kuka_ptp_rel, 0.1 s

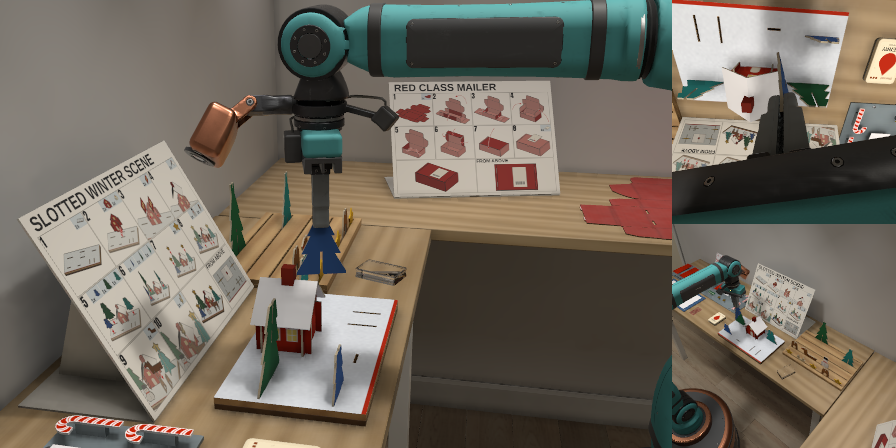R joints -14 -12 103 0 89 -17, 519 116 237, 0 -1 -100, -52 86 0, 3. Base. Camera 104 933 548, 41 -85 -33, -90 -43 0

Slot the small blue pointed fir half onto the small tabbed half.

PTP_REL {A1 -1.91, A2 -0.63, A3 1.75, A4 0.03, A5 -1.06, A6 5.80}
GRIP(0.1)
